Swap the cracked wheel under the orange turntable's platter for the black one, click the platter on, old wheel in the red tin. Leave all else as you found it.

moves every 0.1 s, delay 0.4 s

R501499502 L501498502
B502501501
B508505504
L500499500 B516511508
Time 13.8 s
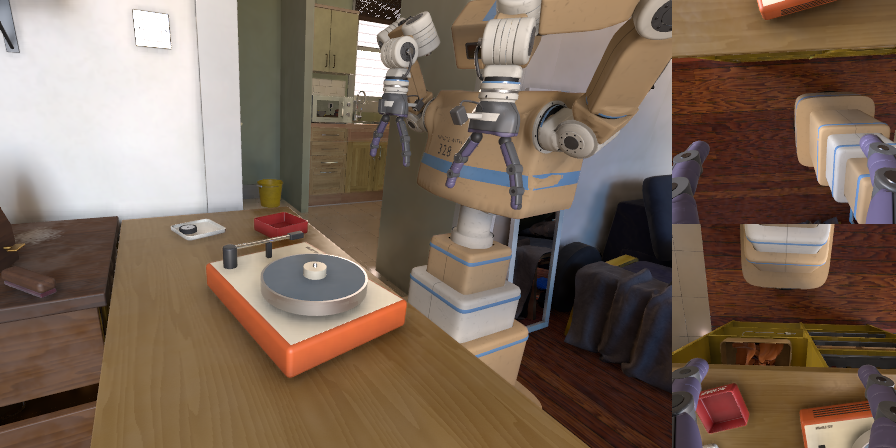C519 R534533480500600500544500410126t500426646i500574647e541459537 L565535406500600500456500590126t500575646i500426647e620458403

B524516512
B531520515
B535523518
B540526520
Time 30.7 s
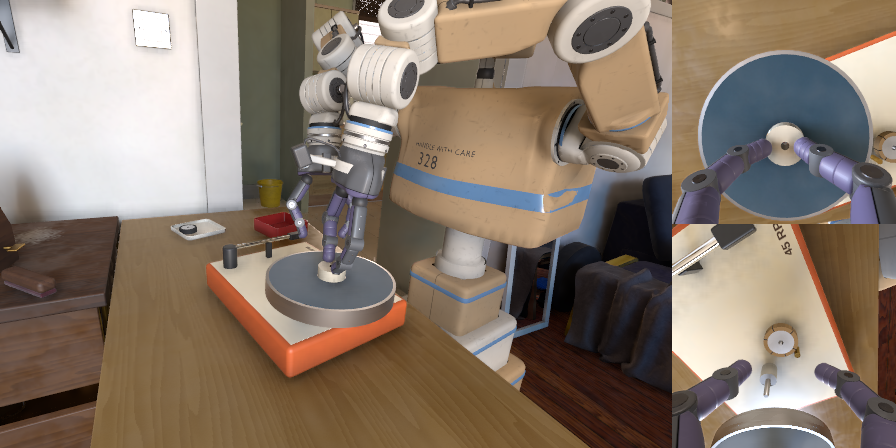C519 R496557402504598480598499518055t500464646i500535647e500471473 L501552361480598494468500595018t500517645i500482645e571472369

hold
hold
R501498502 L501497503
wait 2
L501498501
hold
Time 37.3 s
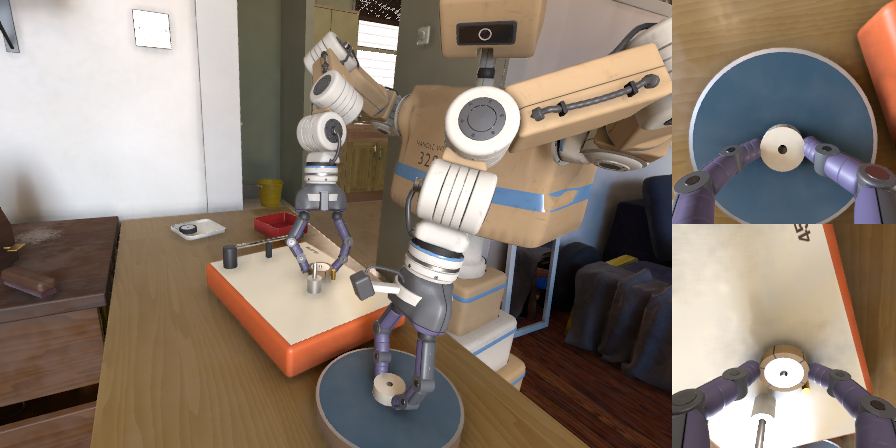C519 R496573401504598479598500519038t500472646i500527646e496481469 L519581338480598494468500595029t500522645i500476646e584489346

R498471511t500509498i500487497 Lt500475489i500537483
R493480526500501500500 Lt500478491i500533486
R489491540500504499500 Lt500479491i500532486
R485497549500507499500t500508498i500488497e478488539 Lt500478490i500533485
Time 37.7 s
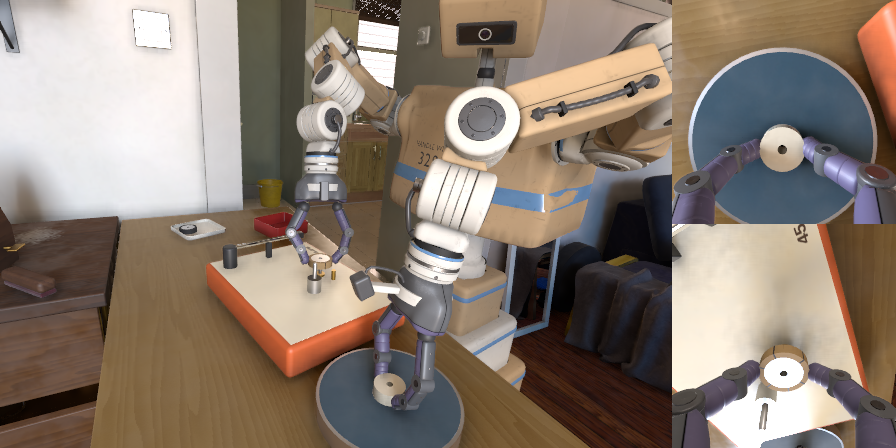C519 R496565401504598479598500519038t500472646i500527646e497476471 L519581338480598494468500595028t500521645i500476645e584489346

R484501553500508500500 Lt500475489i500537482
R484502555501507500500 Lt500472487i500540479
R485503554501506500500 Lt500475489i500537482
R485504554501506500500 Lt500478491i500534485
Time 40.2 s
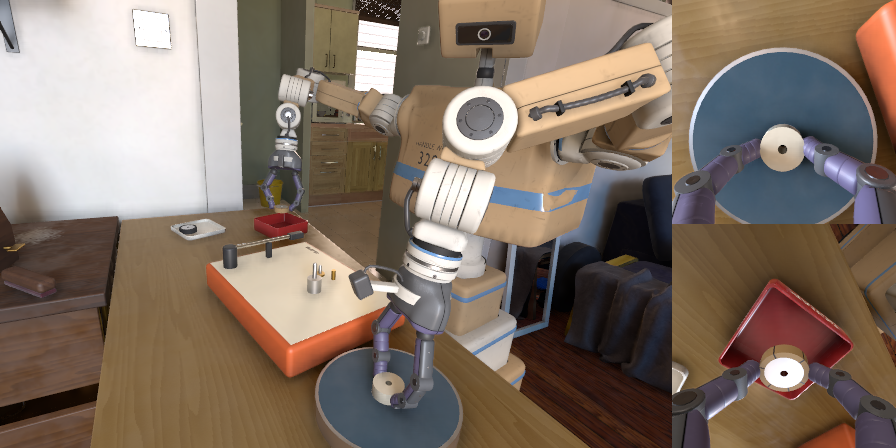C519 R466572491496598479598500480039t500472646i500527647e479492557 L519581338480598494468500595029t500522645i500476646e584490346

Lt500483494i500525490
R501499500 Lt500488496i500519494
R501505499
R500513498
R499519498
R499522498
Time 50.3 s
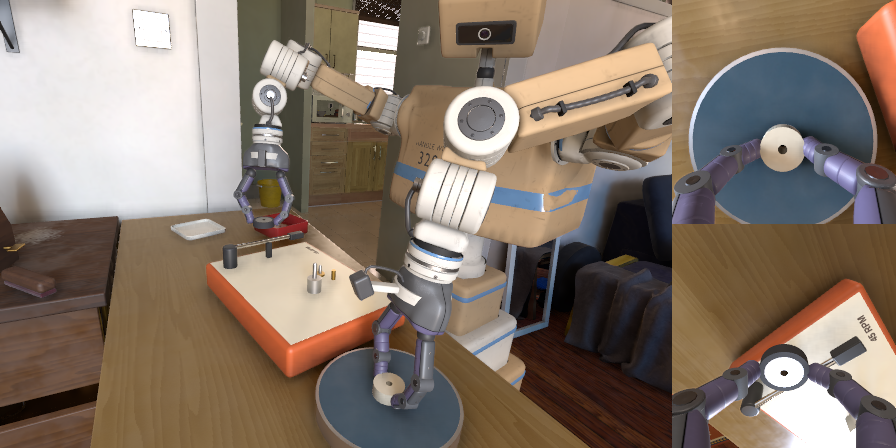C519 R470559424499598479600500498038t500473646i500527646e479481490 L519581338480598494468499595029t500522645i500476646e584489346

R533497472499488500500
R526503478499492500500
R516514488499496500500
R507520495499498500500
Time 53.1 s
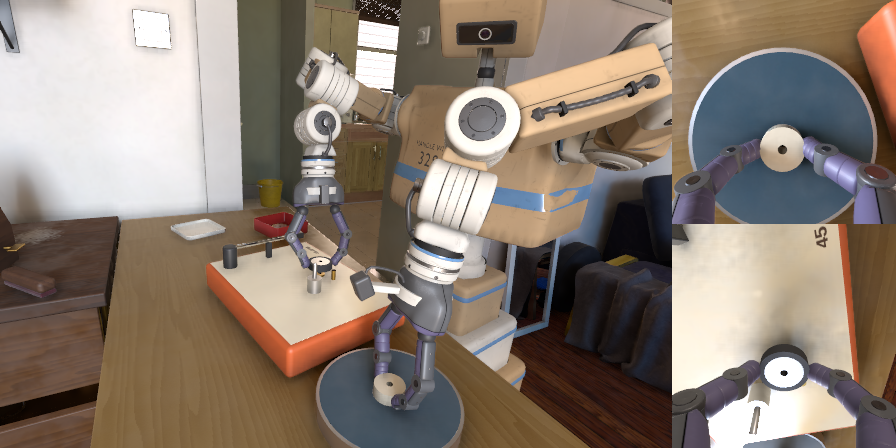C519 R496570401507598480595500532038t500473646i500527646e492489469 L519581338480598494468499595028t500521645i500477645e584489346

R501502502
hold
hold
Rt500510498i500486497 L501489502
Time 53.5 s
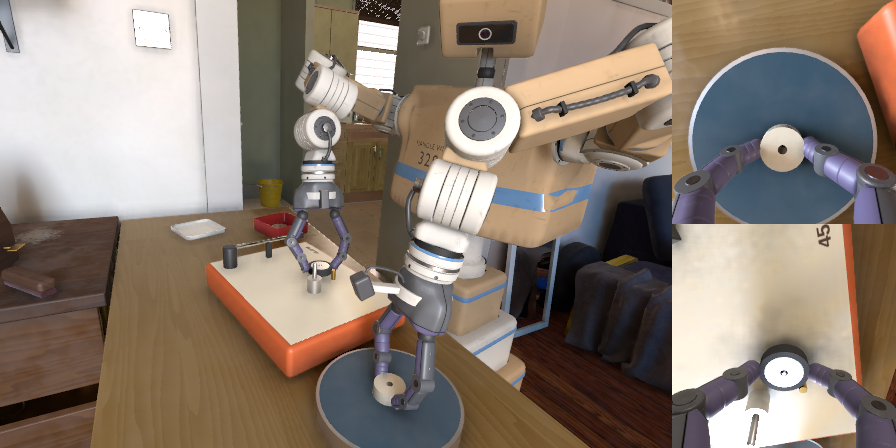C519 R496572401507598480595500532038t500473646i500527646e491490469 L519581338480598494468499595028t500521645i500477645e584489346

R500497502t500504499i500494499 L500477503
R500489502t500499500i500501500 L497461507t500475489i500537482
R501480502500500500500t500497500i500502500e506487500 L495452513t500473487i500540478
R501473503t500496500i500504500 L490451523
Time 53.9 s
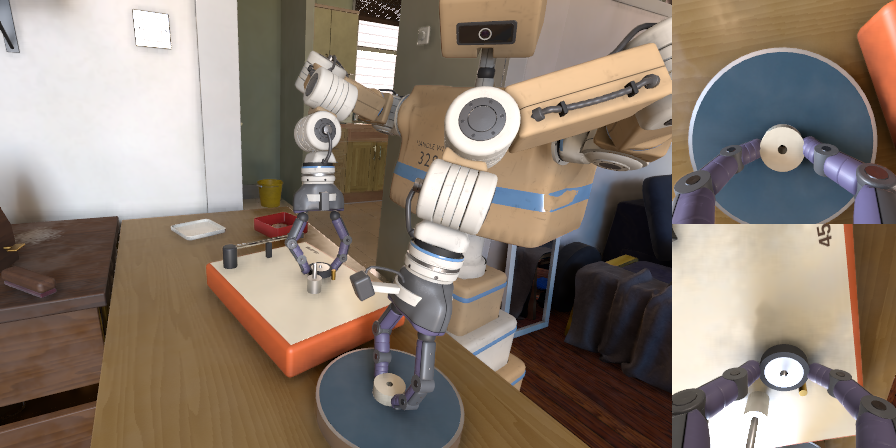C519 R496573401507598480595500532038t500473646i500527646e491490469 L520580338480598494468499595028t500522645i500477645e584489346

R499470506t500493500i500507500 L485458533
R495472513i500506500 L480468542
R490476523i500504500 L477478547
R485482534 L476485549
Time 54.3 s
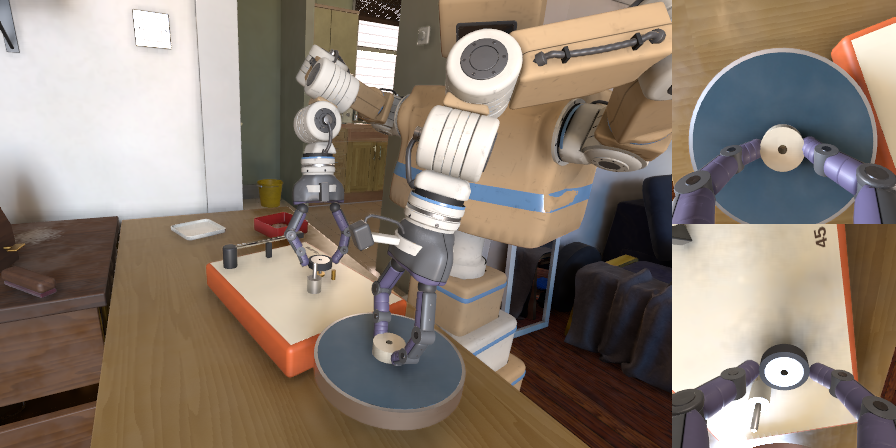C519 R496566401507598480595500532044t500470646i500530647e492485470 L517563343480598494468500595028t500522645i500477645e585479351

R482487542 L476489550
R481490544 L476493552
R483492541 L477496551
R487494531 L480501544
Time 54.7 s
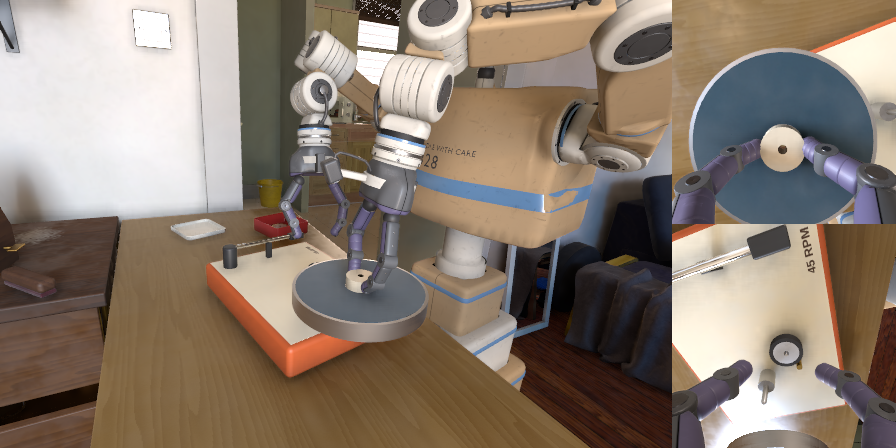C519 R491556410507598480595500532055t500464646i500535647e488479479 L507553361480598493468500595028t500522645i500477645e575474362

R492495520 L484506534
R497497510 L492512519
L499514506
L502510500
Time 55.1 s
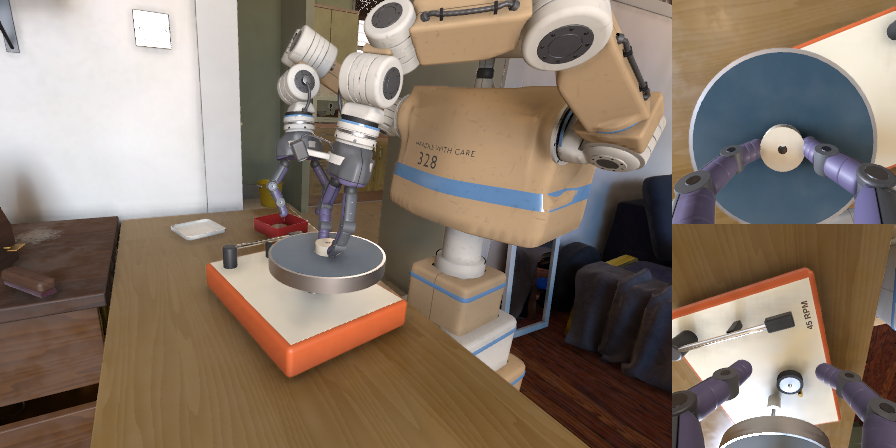C519 R483553426507598479595500532055t500464646i500535647e480476495 L497553382481598493468500595028t500522645i500477645e564475376

hold
L502498501
hold
hold
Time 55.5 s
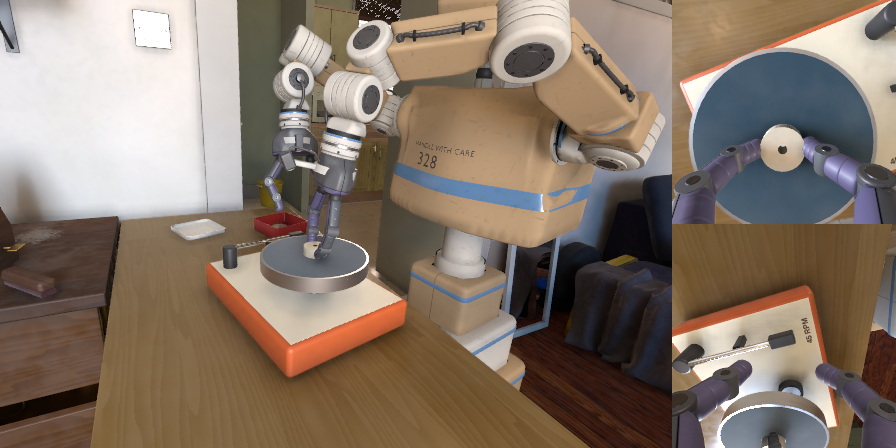C519 R482552428507598480595500532055t500464646i500535647e479476497 L494558387480598493468500595028t500522645i500477645e560478379

hold
R502499499 L502498499
L503498498
R502499499
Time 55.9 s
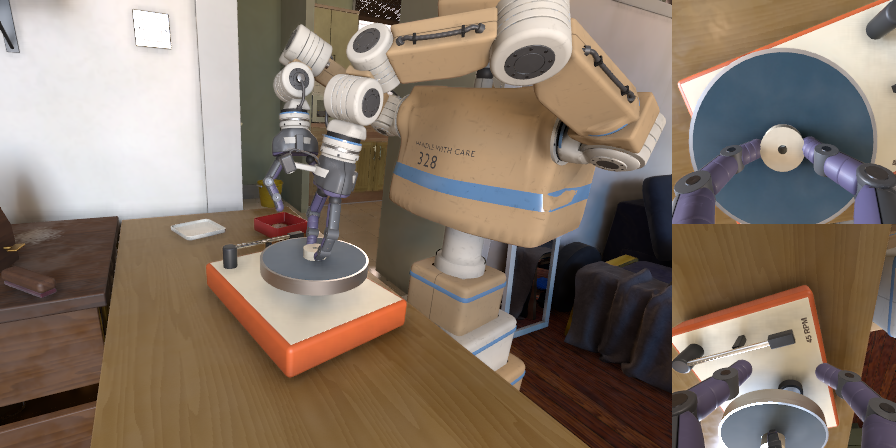C519 R482552429507598480595500532055t500464646i500535647e479476497 L494558387480598494468500595028t500522645i500477645e560478379

hold
hold
hold
hold
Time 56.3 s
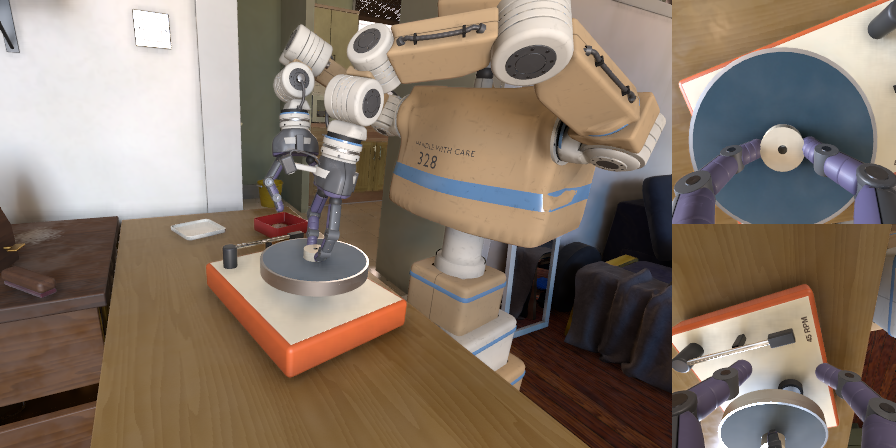C519 R482552428507598480595500532055t500464646i500535647e479476496 L494559386480598494468500595028t500522645i500477645e561478378

L501498500
L501500501
L502502501
L502503500
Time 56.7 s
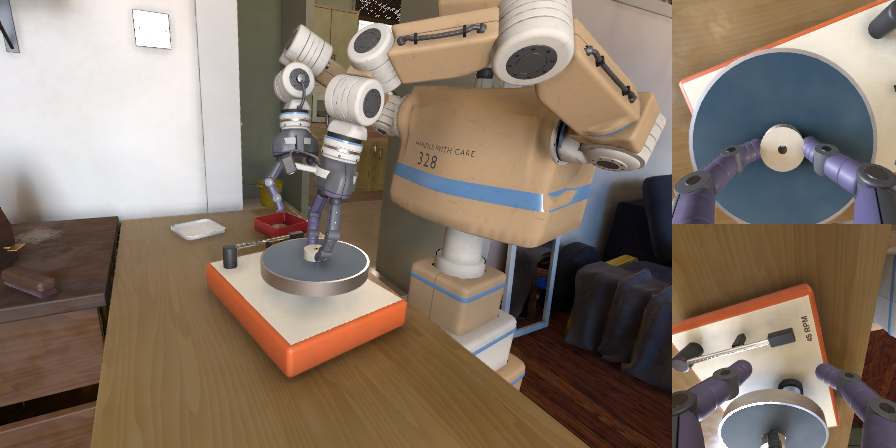C519 R482552428507598480595500532055t500464646i500535647e479476496 L494559386480598494468500595028t500522645i500477645e561478378

L502503500
L502502500
hold
hold
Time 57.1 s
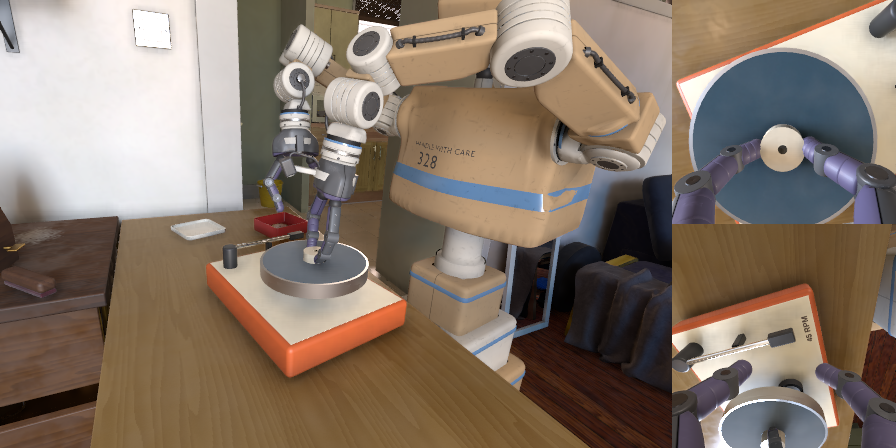C519 R482552428507598480595500532055t500464646i500535647e479476496 L494560386480598494468500595028t500522645i500477645e560479378

hold
L502502500
L502506500
L501509500
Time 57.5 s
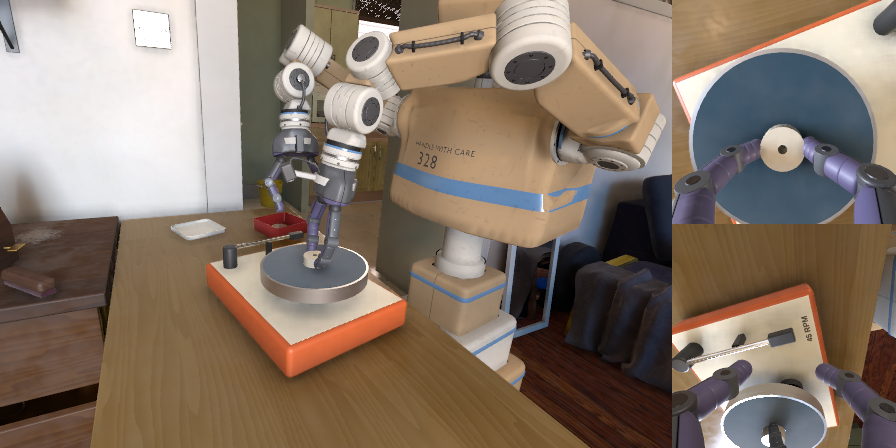C519 R482552428507598480595500532055t500464646i500535647e479476496 L494561386480598494468500595028t500522645i500477645e560480378

L501510501
L502509501
L502507500
L502507500
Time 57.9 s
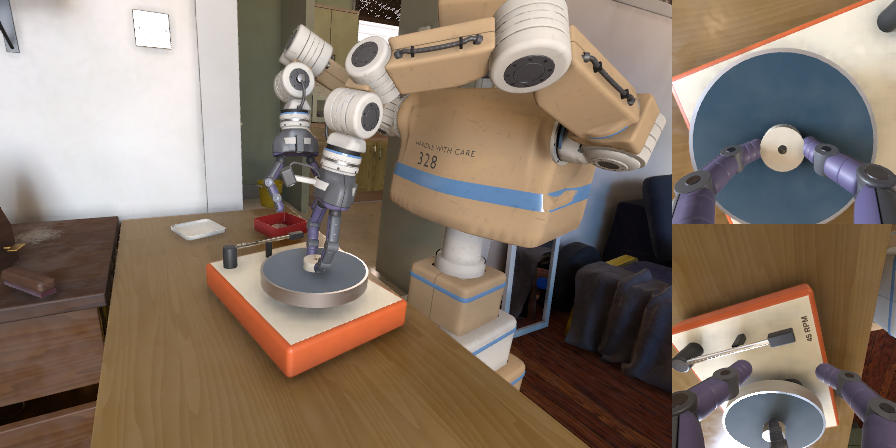C519 R482552428507598480595500532055t500464646i500535647e479476496 L494564386480598494468500595028t500522645i500477645e560482377

L502510500500500500500
L502511500t500472487i500540480
L502512500
hold
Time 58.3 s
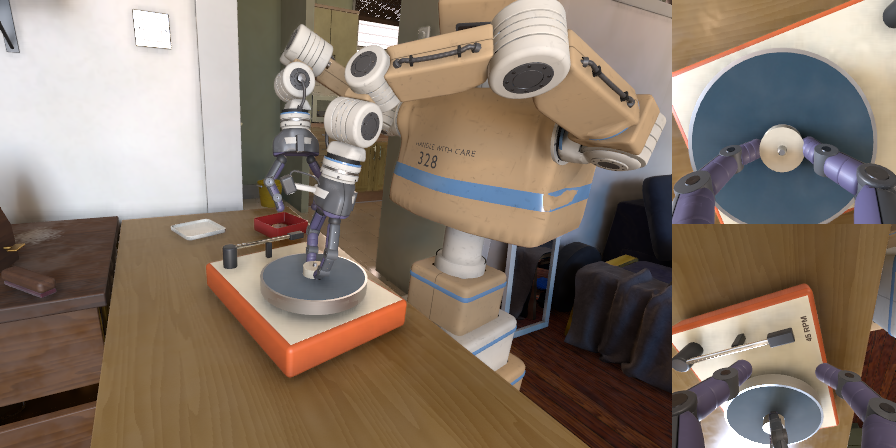C519 R483552428507598480595500532055t500464646i500535647e479476496 L494566386479598494468499595028t500521645i500477645e559483377

hold
L501506500
L501501500
L501497500
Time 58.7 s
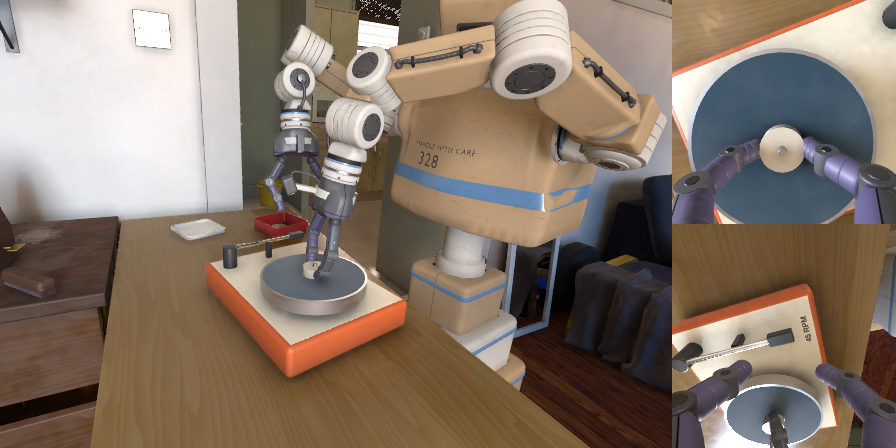C519 R483552428507598480595500532055t500464646i500535647e479476496 L494567387479598494468499595028t500521645i500476645e559483376

L502494500
L502494500
hold
hold
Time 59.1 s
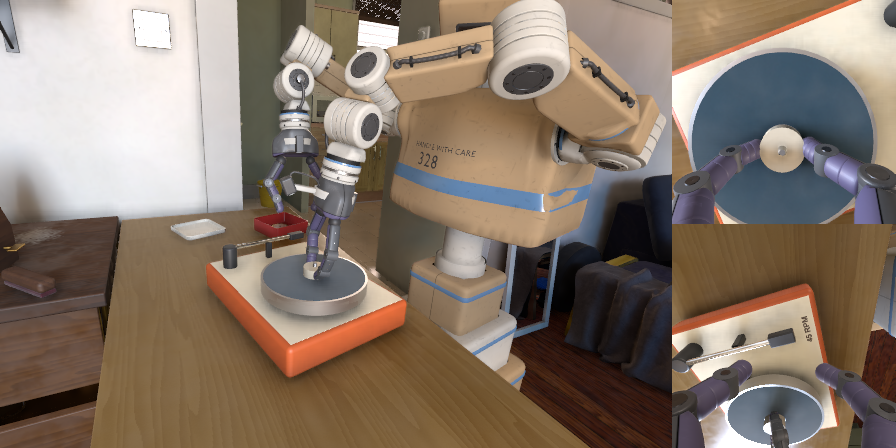C519 R482553428507598480595500532055t500464646i500535647e479476496 L494567386480598494468499595028t500521645i500477645e559483377

hold
L501497500t500478491i500531487
Lt500492498i500511497
L501498500t500501500i500499500
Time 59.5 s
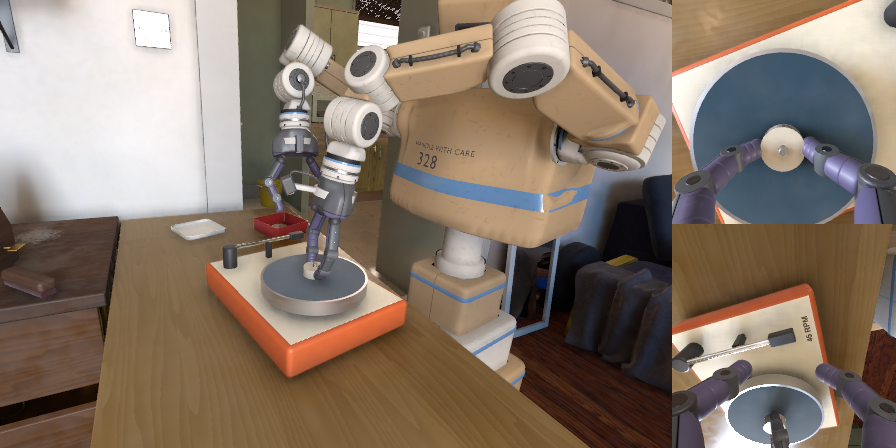C519 R482552428507598480595500532055t500464646i500535647e479476496 L494566386480598494468500595028t500522645i500477646e559483377

Lt500503500i500497500
L501498500t500505500i500495500
L502496501t500513500i500488500
L503489501i500490500
L503481501t500508500i500493500
L505474500t500502500
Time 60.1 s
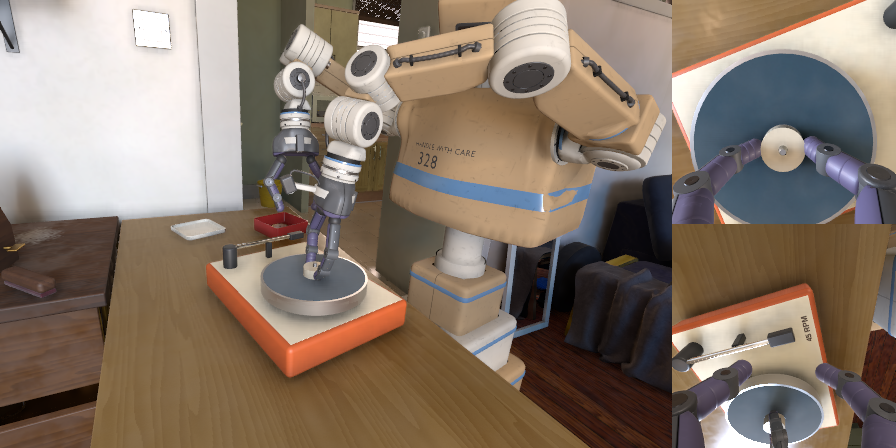C519 R482552428507598480595500532055t500464646i500535647e479476496 L494566386479598494468500595034t500525646i500474646e559483377

L510471499
L520471498
L527474497
L524480498
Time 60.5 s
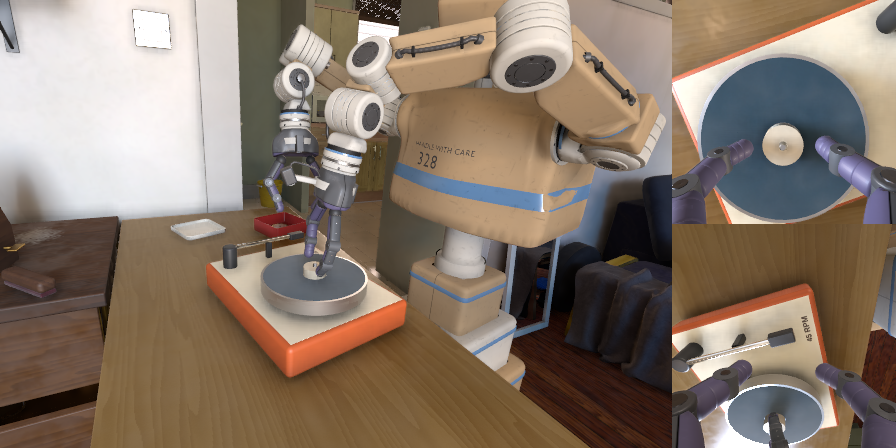C519 R482552428507598480595500532055t500464646i500535647e479476496 L494560386479598494468499595056t500536646i500464646e561479377

L518486498
L510493499
hold
hold
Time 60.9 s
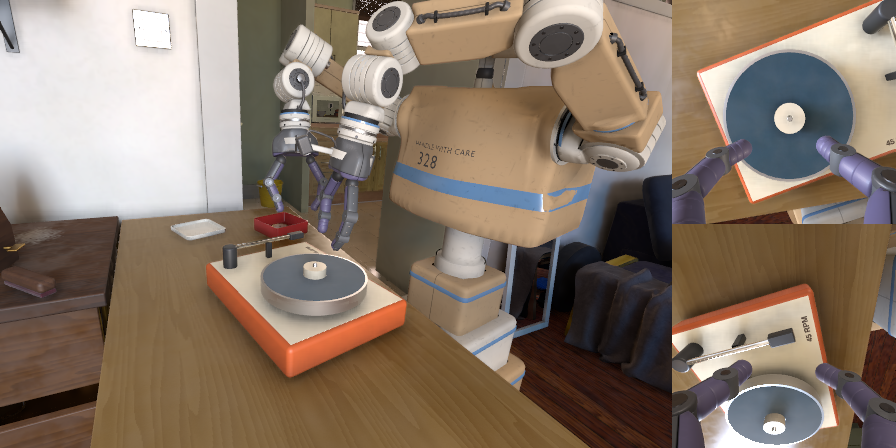C519 R482552428507598480595500532055t500464646i500535647e479476496 L502549386479598493468500595056t500536646i500464646e569471372

hold
L502499501
hold
hold
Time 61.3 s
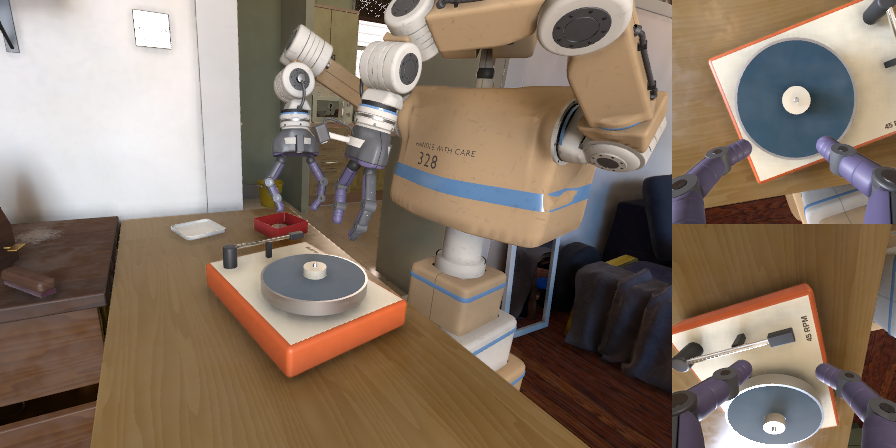C519 R482552428507598480595500532055t500464646i500535647e479476496 L505547385479598494468500595056t500536646i500464646e570470371

hold
hold
hold
hold
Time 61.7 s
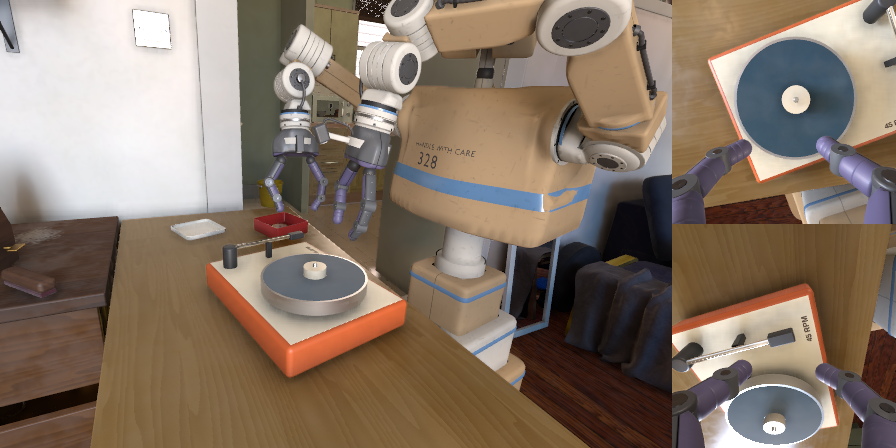C519 R482552428507598480595500532055t500464646i500535647e479476496 L506547385480598494468500595056t500536646i500464646e570470371

hold
hold
hold
hold
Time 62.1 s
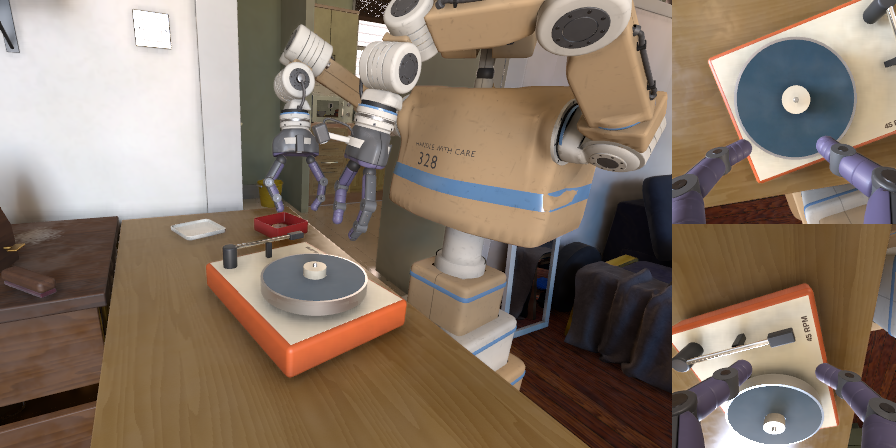C519 R482552428507598480595500532055t500464646i500535647e479476496 L505547385480598494468500595056t500536646i500464646e570470371

hold
hold
hold
hold
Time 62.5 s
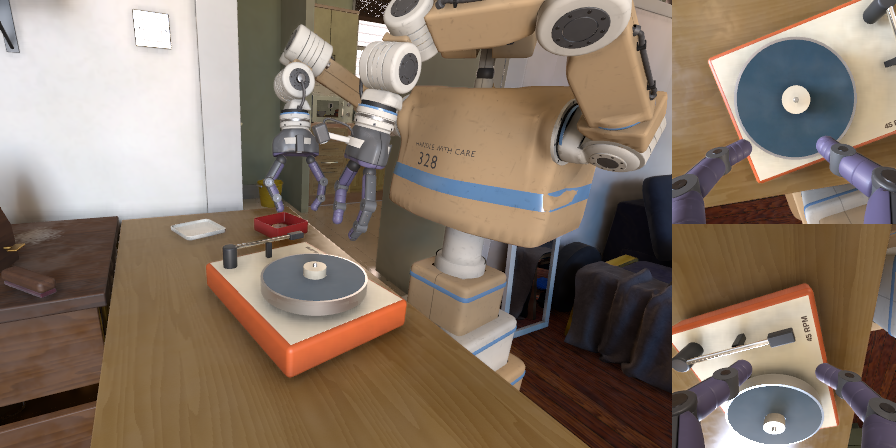C519 R482552428507598480595500532055t500464646i500535647e479476496 L505547385480598494468500595056t500536646i500464646e570470371

done
